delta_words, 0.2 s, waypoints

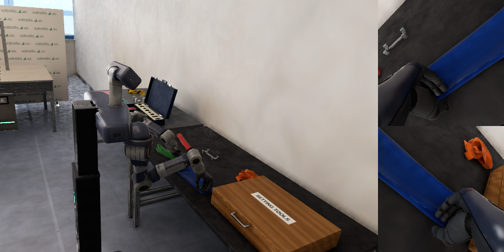R 136 921 1468, -14 99 -9, 79 17 59, 16, tips 15 31 124, 21 62 125, 4 62 125, -13 62 121, -27 64 110. L 6 923 1674, -14 99 -10, -85 -17 -50, 15, tips 15 -32 124, 21 -62 125, 4 -62 126, -13 -63 122, -27 -65 110. Base. Camera 1799, 3 35 94, 100 -8 0

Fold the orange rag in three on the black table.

R up 11 tipright 1 open 7t500494500i500505500m500506500r501506500l500506500 L up 12 tipaway 0 open 7t500505500i500495500m500494500r500495500l500494500 B500500500
